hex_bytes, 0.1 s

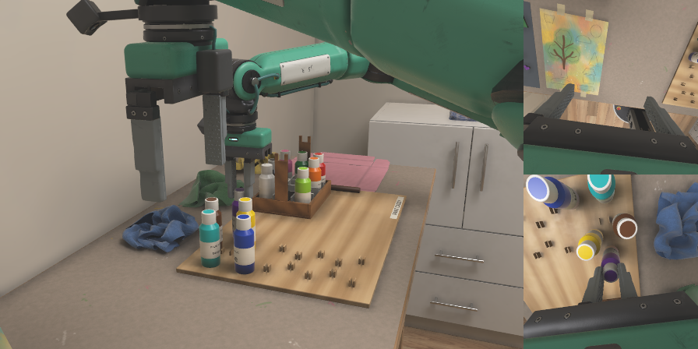R -43 317 908, 0 100 0, -93 0 36, 22. L -74 143 480, 0 100 0, 37 0 93, 110. Base. Camera 1242, 0 30 95, 100 1 0

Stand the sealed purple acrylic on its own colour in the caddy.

80380C72C800800800DEE800800800800800800000800800800
